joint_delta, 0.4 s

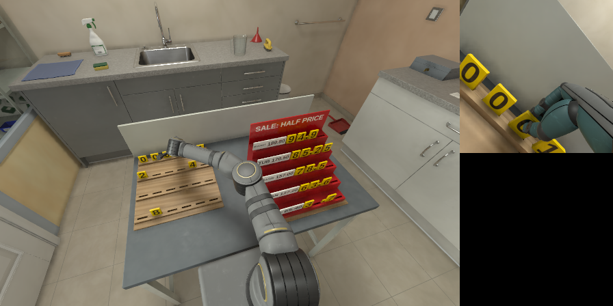R joints 10 89 81 57 -131 52 66, 712 200 58, 26 0 -97, 97 -1 26, 3, tips 12 28 105, 18 43 106, 3 45 105. Torso joints 506. Base. Head -17 46. Camera 18 136 699, 67 -20 -72, -28 -96 0

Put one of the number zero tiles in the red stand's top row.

R610435533667528565513497t501507498i500500499m500500500 T499 E500500
